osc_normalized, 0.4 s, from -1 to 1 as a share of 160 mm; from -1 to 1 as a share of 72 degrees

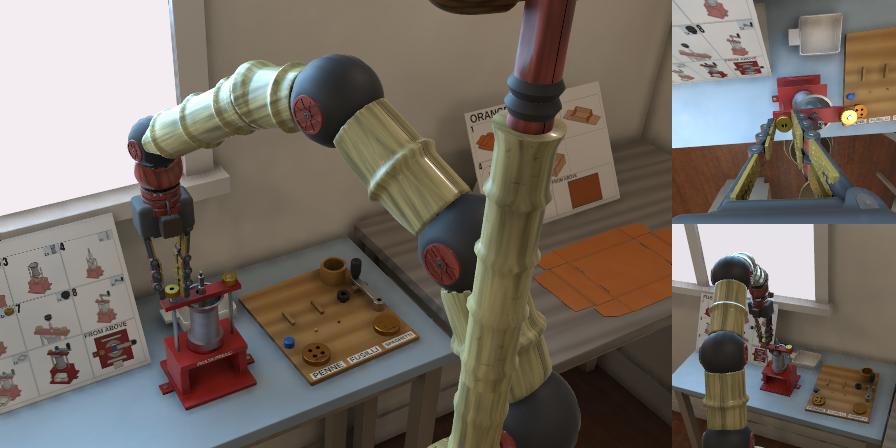R 704 75 238, -1 0 -100, -25 -97 1, 25. Camera -304 641 1118, 61 -57 -55, -67 -74 3

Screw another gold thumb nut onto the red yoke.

[0.001, 0.004, -0.044, 0.000, 0.000, 0.000, 1.00]
